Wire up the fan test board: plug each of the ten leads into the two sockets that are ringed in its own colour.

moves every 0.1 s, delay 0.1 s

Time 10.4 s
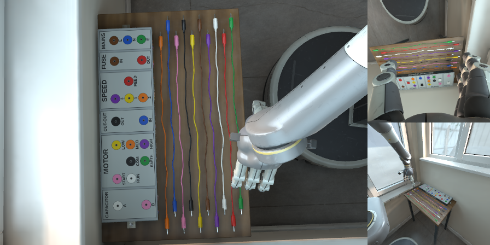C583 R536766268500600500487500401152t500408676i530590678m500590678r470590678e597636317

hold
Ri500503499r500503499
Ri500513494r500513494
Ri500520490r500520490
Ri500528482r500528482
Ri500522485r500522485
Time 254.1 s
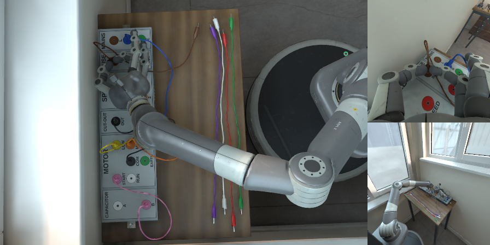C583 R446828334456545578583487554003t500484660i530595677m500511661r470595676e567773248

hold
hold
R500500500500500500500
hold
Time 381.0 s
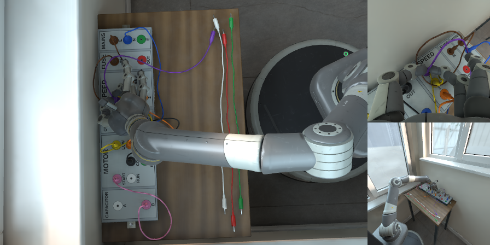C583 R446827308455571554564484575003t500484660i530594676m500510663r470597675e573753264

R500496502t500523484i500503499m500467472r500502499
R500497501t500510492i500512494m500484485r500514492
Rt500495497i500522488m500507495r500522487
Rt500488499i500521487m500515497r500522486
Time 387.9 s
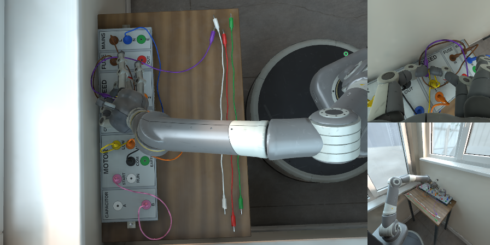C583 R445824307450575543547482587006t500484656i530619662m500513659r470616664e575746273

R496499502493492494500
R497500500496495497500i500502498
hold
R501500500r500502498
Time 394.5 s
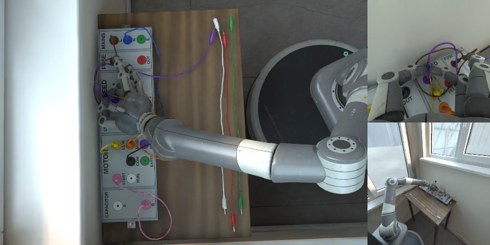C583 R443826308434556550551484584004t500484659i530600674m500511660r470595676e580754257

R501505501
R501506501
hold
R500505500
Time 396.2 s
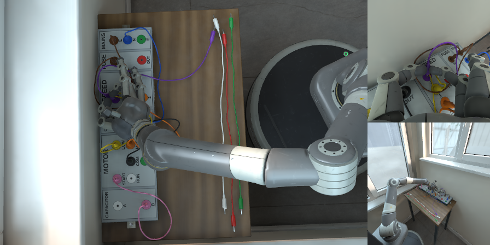C583 R444828308444558559559478578004t500484659i530600674m500511660r470596676e576757256

hold
hold
hold
R502501500500501500500t500508495m500488493
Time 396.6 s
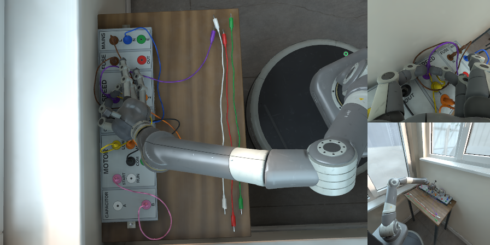C583 R445827308446559560561478576004t500484659i530600674m500511660r470596676e576757255

R504501499500502500500t500509495m500487493
R505501499500502499500r500499500
R505502499499503499500m500487492
R505503500499503499500m500486492
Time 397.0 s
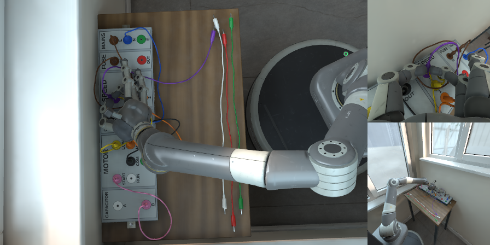C583 R446827307447559561562477575004t500484659i530600674m500512661r470595676e576758255

R505503500500502500500
R503502500501502500500
R502502500
hold
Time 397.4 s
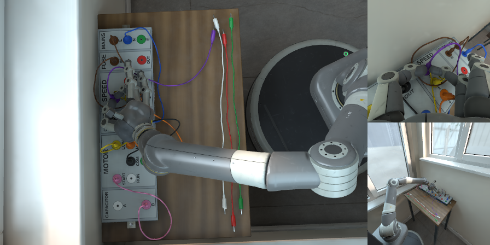C583 R447828307449560562564478574004t500484659i530600674m500512661r470595676e577758254

hold
R502502500t500512493m500482488
R503502500t500513493m500481487
R503502500m500480487
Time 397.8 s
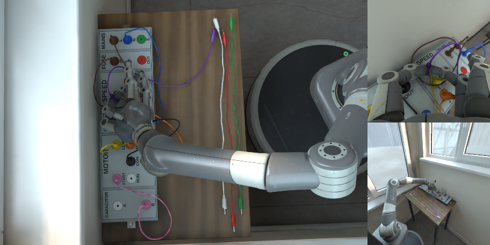C583 R448828307450560563564478573004t500484658i530600674m500512662r470595676e577758254

R503503500
hold
R502503500
R501504500
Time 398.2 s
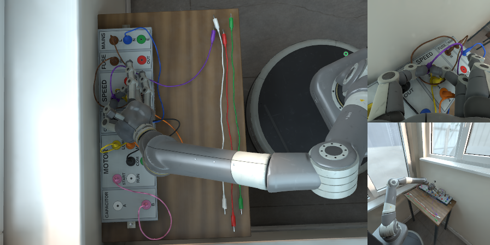C583 R448828307450560563564478573004t500486658i530600674m500513663r470595676e577758254

R501505500
hold
hold
R501503500497500498500t500513493m500477484
R501502500495501497500t500514492m500475483
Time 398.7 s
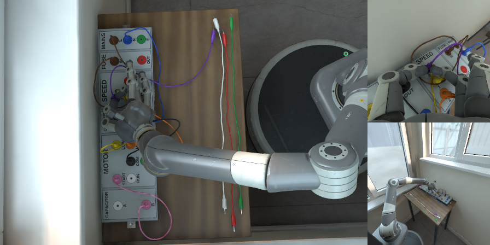C583 R448828307450560562565478573003t500486658i530600674m500513663r470595676e577758254

R500501500495501497500m500475482
R500501500495501497500
R500502500496501498500t500514491m500474481
R500504499498500499500
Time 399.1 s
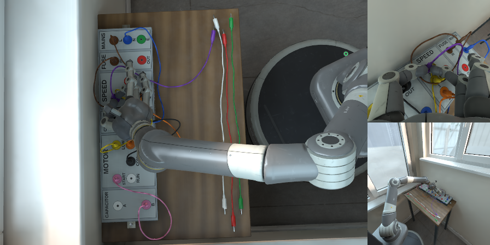C583 R448829307454567558565481574003t500486658i530600674m500513663r470595676e575755259

R501505499
R501505500
hold
hold
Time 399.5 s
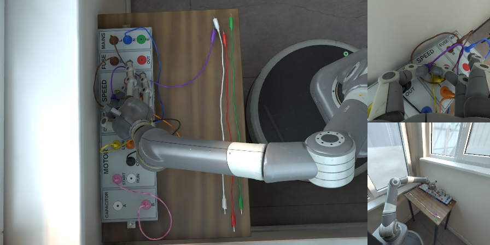C583 R448829307454568557565481574003t500487657i530600674m500513663r470595676e575755260

R500502500t500512493i500502499m500476483r500503499
R500500501t500505497i500511493m500486490r500514493
R497496505497500499500t500498500i500515491m500499496r500521487
R495492508495500500500t500495501i500520485m500504497r500524484
R496492508496500500500t500495500i500516487r500517487
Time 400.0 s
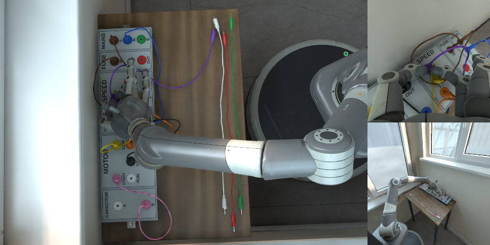C583 R447828307455570555564482575004t500485658i530611668m500513661r470610668e574754261

Rt500496500m500505499r500510492
Rm500502500r500505496
hold
Rt500500501
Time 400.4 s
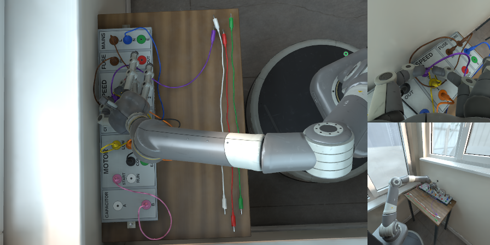C583 R447827309455571554564484575013t500480658i530624657m500517660r470624657e573753264

Rt500506500m500496500
R499500501m500495500
Rt500501500
R499501502m500495500
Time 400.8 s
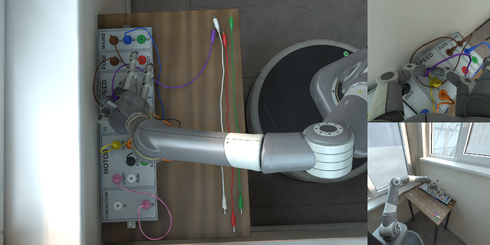C583 R446827309455571554564484575007t500483658i530625657m500514660r470625657e573753264

R500502502t500503498i500499501m500495498r500499501
R500504500t500513493i500497503m500483489r500494505
R500505499t500520488i500494505m500474481r500493506
R501507500t500523485i500492506m500470477r500492506
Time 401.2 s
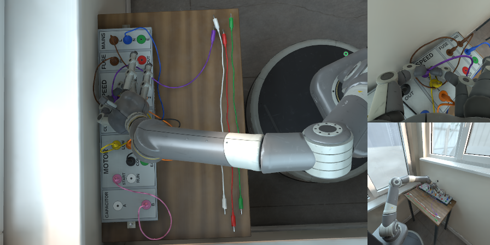C583 R446827309455571554564484575004t500483658i530623658m500511659r470622659e573753264

R501509500i500492506m500469477r500492506
R501511499i500492506r500492506
R501513499t500522485i500492505r500492505
R501512499i500492505r500492505
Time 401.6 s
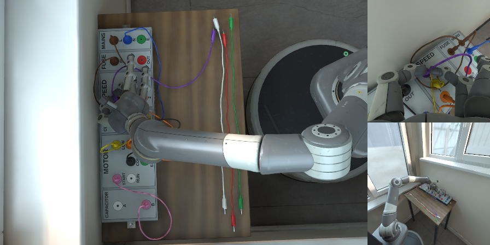C583 R446829309454571554564485575004t500484658i530614665m500511659r470612667e572754263

R502513499i500492505r500492505
Rt500522485i500493504r500492505
Ri500493504r500492505
Ri500493504r500493504
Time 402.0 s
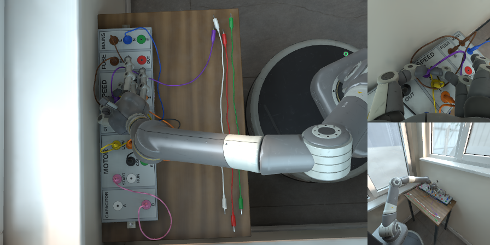C583 R446829309454570554564485575004t500484658i530604671m500511659r470603672e572754263

hold
Ri500495503
Ri500495503r500498501
hold
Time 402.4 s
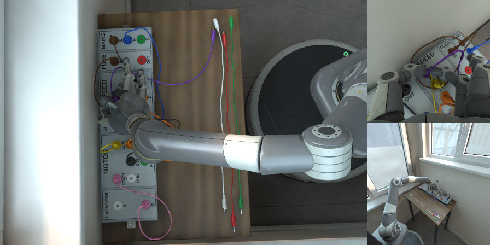C583 R446829309454571554564485575004t500484658i530598674m500511659r470598675e572754263

R502507500
R503501500
R503500500t500517488i500506497m500475483r500505497
R502500500t500507495i500517491m500491494r500515491
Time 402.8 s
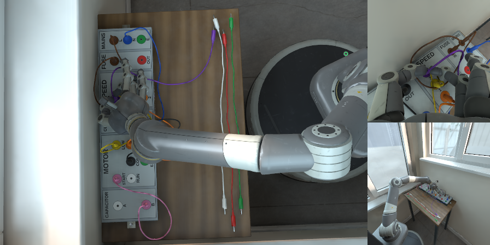C583 R446829309454571554564485575003t500484658i530596676m500511659r470598675e573754263

Rt500498499i500521487m500505500r500521486
Rt500496500i500519488m500507501r500518488
Ri500515489m500508501r500515489
Rt500497499i500510492
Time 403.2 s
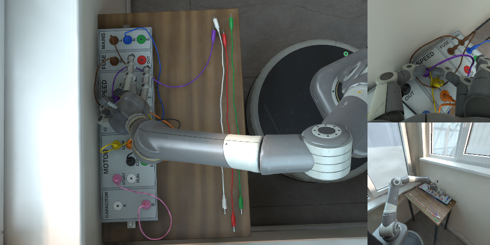C583 R446829309455571554564484575010t500481658i530617663m500515659r470618662e573754263

Rm500502500
R501499499t500498499
R505492495t500499500i500502498r500502498
R509484489t500500501
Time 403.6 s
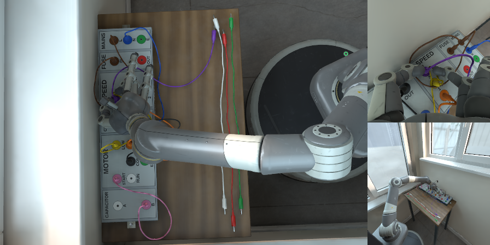C583 R447828308455571554564484575016t500479657i530623659m500518660r470623658e573753263

R509480481
R506478476i500503497
R503475471t500501500i500503497
R504474469500501500500
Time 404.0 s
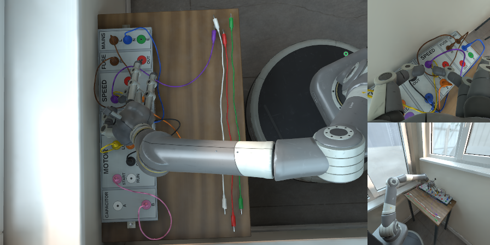C583 R450819299455571554564484575016t500479658i530623659m500518660r470623659e578751262

R516482487498506499500e509494500
R530492511495511499500e514486507
R538497531494516499500e516484511
R542500538493518498500e514485512
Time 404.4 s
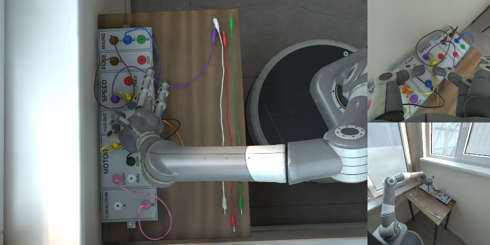C583 R460812298461574555572488568015t500480658i530622659m500518660r470623659e583747262

R543501541493520498500e511487512
R543501543494523498500e508489512
R544501544495525497500e503492511
R544501544495525497500e501494510
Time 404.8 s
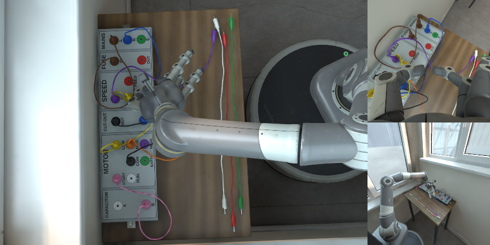C583 R479813316481580556590491543015t500480658i530622659m500518660r470623659e589741268

R543501544496525497500
R543501544498525497500
R543501543499524497500
R544502543500523497500
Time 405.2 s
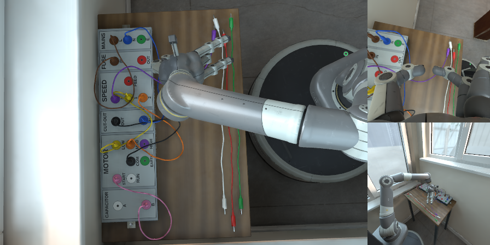C583 R501813337507584555599490504015t500480658i530622659m500518660r470623659e590738272

R542510541501521497500
R537520537501519497500
R527531528501514498500e485507501
R516539516501508499500e484509497
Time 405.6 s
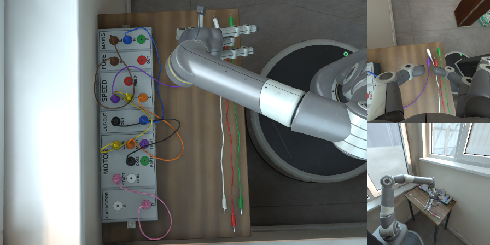C583 R517821352524583551596487477015t500480658i530622659m500518660r470623659e586740274

R507534507501504499500e486509495
R502524502
R501512500
hold
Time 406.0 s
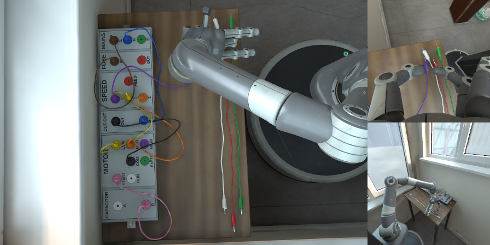C583 R519832354527582551595486473015t500480658i530622659m500518660r470623659e581743272

hold
hold
R500508500500498499500
R501516500499497497500
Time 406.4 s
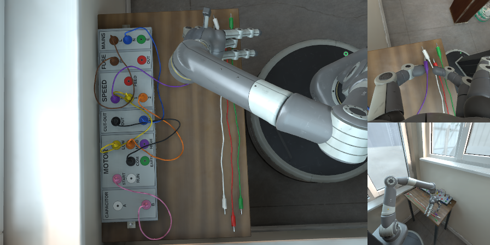C583 R519834354526582551596485474015t500480658i530622659m500518660r470623659e581743272

R501520500
R501520499
R501516499500500500500
R500512500
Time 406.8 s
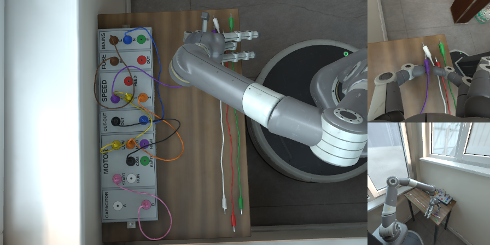C583 R519841354528582551595483476015t500480658i530622659m500518660r470623659e578745271

R500506500
R500502500
hold
Rt500503501i500503497m500496500r500502498
Rt500504501m500495500
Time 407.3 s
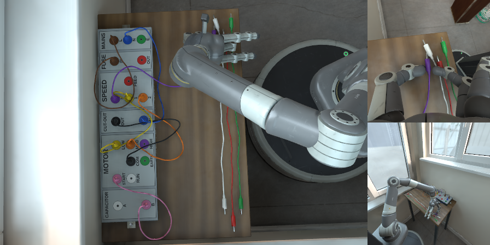C583 R519844354527582551596483476014t500481657i530622659m500518660r470623659e576747270

hold
Rt500503500i500503497m500495500
Rt500503500m500495500
Rt500498500m500499500
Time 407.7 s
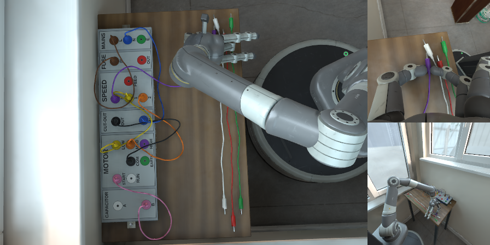C583 R519844354527582551596483476005t500484657i530621660m500513660r470622659e576747270

Rt500503498i500502498m500494496r500501499
Rt500507496i500498501m500488492r500497502
R501499500t500510494i500494504m500483489r500493505
R501494500i500493505r500492506
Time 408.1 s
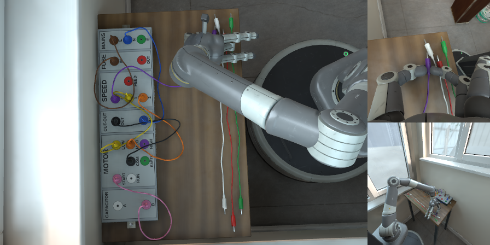C583 R519844354527582551596483476005t500484657i530615665m500512659r470616664e576747270

R500488500t500511494i500495504m500484491r500494504
R500482500t500507496i500498502m500490495r500497502
R500479500t500506497m500492496
R500480500i500499500
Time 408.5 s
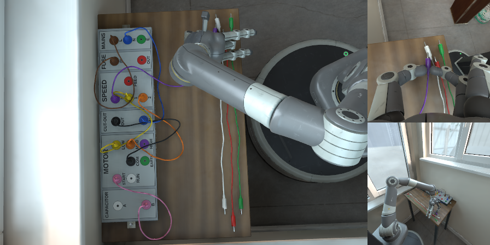C583 R519836354527582551596483476004t500484658i530608670m500512660r470605672e580744271

R500484500i500499501m500492496r500503498e506494505
R500490500i500497502
R500494500i500495503
Ri500498501
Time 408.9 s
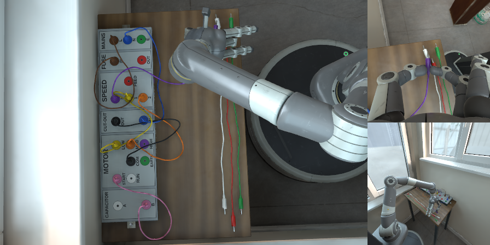C583 R519832354527582551596483476004t500484658i530607671m500512660r470605672e581742272

Ri500499500
Ri500499500
Ri500497501
R499498500t500507496i500496502m500491495
R497489498498500501500t500508495i500495502m500488493
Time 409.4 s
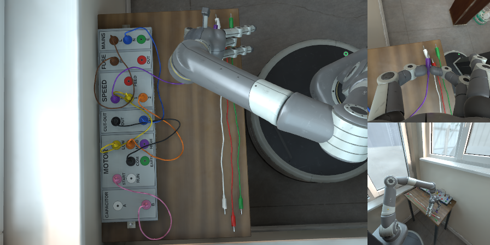C583 R519831354527582551596483476004t500484658i530602673m500512660r470605672e582742272

R493478495495501503500i500495502m500487493
R489467493492502506500t500509495i500495502
R486460490489503508500t500510494i500497502m500485492
R481459486485504510500t500512493i500498501m500482490
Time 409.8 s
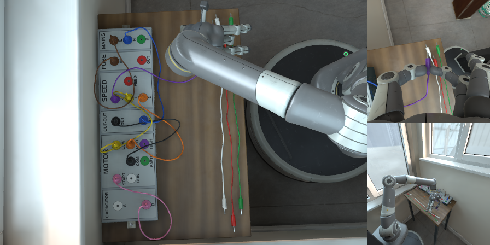C583 R514818350521589540596488475004t500484658i530596676m500512660r470605672e587737279

R475463482483505511500t500514492m500480488
R471475472481506512500t500515490m500477485
R472487462480506513500t500517489m500475483
R479495456478506513500t500518487m500472480
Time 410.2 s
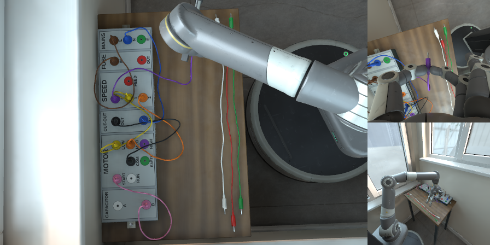C583 R502806337506599513595498469004t500485658i530595676m500512660r470605672e588733287

R487499452477506513500
R490501450476506513500t500520487m500471480
R490501449476506513500
R489502449475507512500
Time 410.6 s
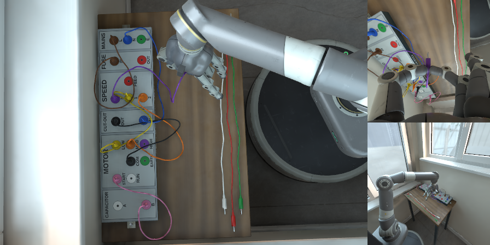C583 R497806315487597479591503460004t500485659i530595676m500512661r470605672e597729294

R490502449475506511500
R490502448475505510500
R488502448476505510500
R481502452477505509500
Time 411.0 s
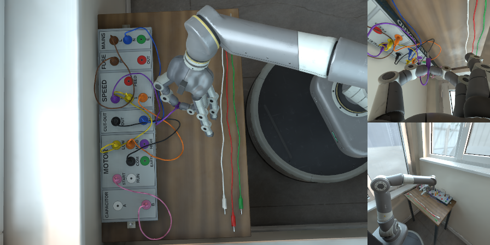C583 R491806291471580448587500451004t500485659i530595676m500512661r470605672e603726299

R473501459479504507500
R462501470481504506500
R457501481483503506500
R463509489488502505500
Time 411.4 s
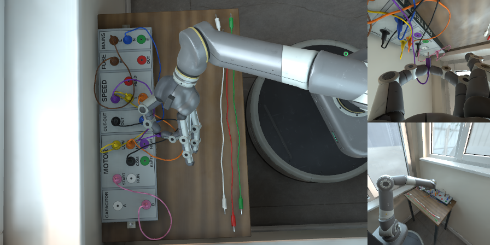C583 R478805278462562431585494448004t500485659i530595676m500512661r470605672e595729293

R473516494492502503500
R486517497496501502500
R495516499
R500509500t500518486i500499500m500473481
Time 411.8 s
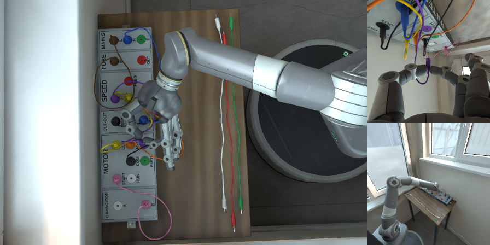C583 R468811275459553426585492447004t500485659i530595676m500512661r470605672e580737289

Rt500515489i500496502m500478485r500501499
Rt500512492i500494502m500483490r500499500
R500501500t500510493i500497501m500486492r500501499
R500502500i500501500r500504497
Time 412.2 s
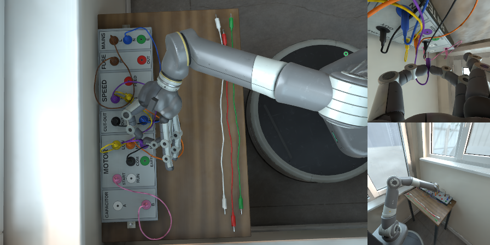C583 R468812275459553426585492447004t500485659i530591678m500512661r470601675e580737289

R500507500501500501500i500503499r500507496
R501512499
R501517499501500501500
R500520500502500501500i500502499r500504497
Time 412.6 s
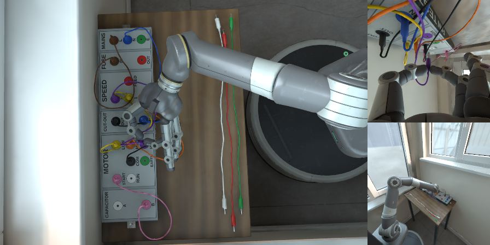C583 R469817275458554427585494447004t500485659i530593677m500512661r470606672e579738288

R499518500
R500515500
R500511501
R500507501t500510494m500484490
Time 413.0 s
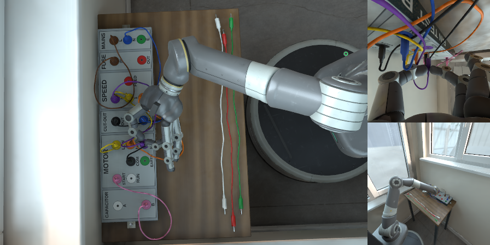C583 R469823275458554427585495447004t500485659i530594676m500512661r470603674e576739287

hold
hold
hold
R500500500499500501500
R499501500499500502500
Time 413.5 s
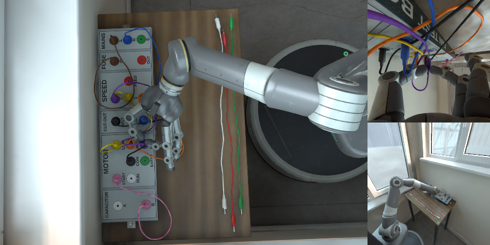C583 R469825275458554427585495447004t500485659i530594676m500512661r470602674e575740287

R500503500499500503500
R501504500498500503500
R501503501
R500503500
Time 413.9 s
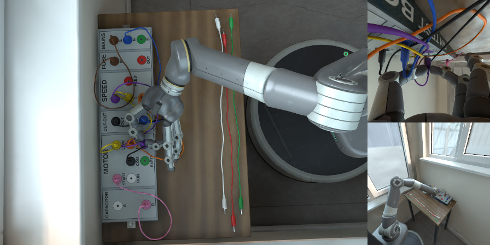C583 R469826275456551426585497447004t500485659i530594676m500512661r470602674e575740287

R500504500
R500504500t500511493m500483489
R500503500t500510494m500483490
R500504500t500512493m500481489
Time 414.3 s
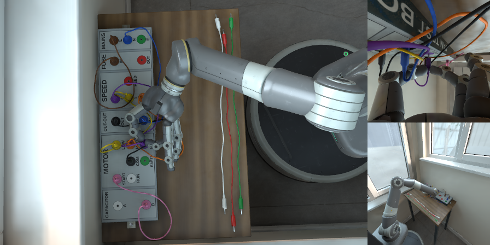C583 R468827275455550426585497447004t500485659i530594676m500512661r470602674e574741287

R500505501t500514491m500479486
R500505501t500515490m500476484
R500506500t500517489m500473482
R500504499t500519487m500471479
